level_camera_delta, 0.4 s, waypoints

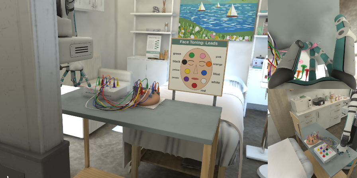R -344 351 1421, 6 100 0, 14 -1 99, 8, tips 0 -13 146, 91 -30 144, 7 10 147, -7 9 146, -92 -30 144. Base. Camera 430, 1 25 97, 100 -3 0

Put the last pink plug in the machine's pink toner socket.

R519433494503429481492t500507496i498501501m496493496r504494496l503501501 B500500500
